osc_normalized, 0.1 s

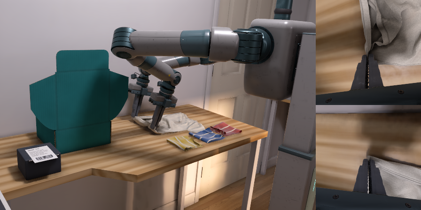R 699 163 41, 8 20 -98, -23 -95 -21, 4. L 510 211 41, 21 17 -96, -23 -95 -22, 3. Base. Camera -434 1235 547, 64 -71 -27, -73 -68 6

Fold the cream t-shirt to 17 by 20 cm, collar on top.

[0.002, 0.006, -0.016, 0.000, 0.000, 0.000, 1.00, 0.003, 0.009, -0.017, 0.000, 0.000, 0.000, 0.94, 0.000, 0.000, 0.000]
